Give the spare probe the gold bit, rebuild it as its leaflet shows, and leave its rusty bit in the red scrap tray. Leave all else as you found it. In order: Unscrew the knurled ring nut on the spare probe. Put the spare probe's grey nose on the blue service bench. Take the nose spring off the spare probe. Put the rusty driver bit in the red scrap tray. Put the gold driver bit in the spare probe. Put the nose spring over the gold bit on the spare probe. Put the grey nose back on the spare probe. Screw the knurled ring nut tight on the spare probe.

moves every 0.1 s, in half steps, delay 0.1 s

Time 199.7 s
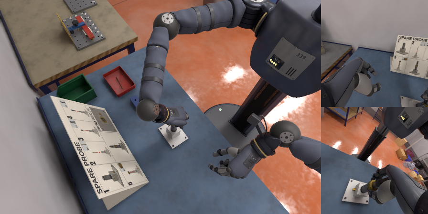C562 R511691335499600500598500521024t515527624i524567625m506567624r490540558l479541552e502625398 L541668290445579527543500590013t515473624i515433626m507457574r490460566l479461560e646635255

R501500502497610499500t502516496i499494499m500493498r499501499e484492604
R500500500497610499500t502515496i499495499m500494498
R500500500498612501500t503516496r499502499e499472598
R502500499498602501500t503517495i499493498m499492497
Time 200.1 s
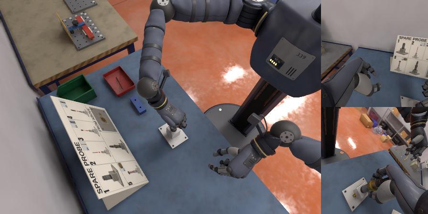C562 R511691335500600501582501443025t515527624i524567625m506567625r490541557l478541551e499623419 L541667290445579527543500590013t515473624i515433626m507457574r490460566l479461560e646635255

R502502499498586501500t503519494i499492498m499491497e507460553
R502502499498574501500t503520494
R501500497499566498500t503521494i498491498m500491497e510442509
R499500498499558498500t503521493
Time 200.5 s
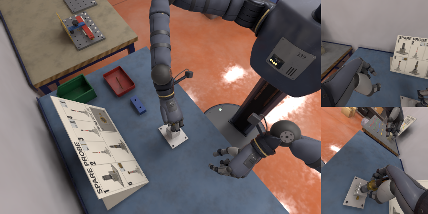C562 R511691336499600500538501408025t515527624i524567625m506567624r490543556l478541551e500615431 L541667290445579526543500590013t515473624i515433626m507457574r490460566l479461560e646635255

R500500500500550500500m500491497e510454492
R502500499500548500500e504484498
R502502499500550500500e497516508
R502502499500558500500t503520494e491550510
